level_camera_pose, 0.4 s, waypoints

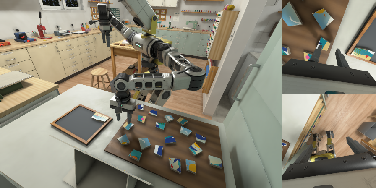R -249 214 989, 0 100 0, -46 0 89, 110. L -67 453 452, -1 100 0, -95 -1 32, 45. Base. Camera 510, 2 55 83, 100 -4 0
R438553497500600500454500589110 L483613363499600500405499532045 B500500500

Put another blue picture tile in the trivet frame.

R438554497 L487614361499600500415499553045
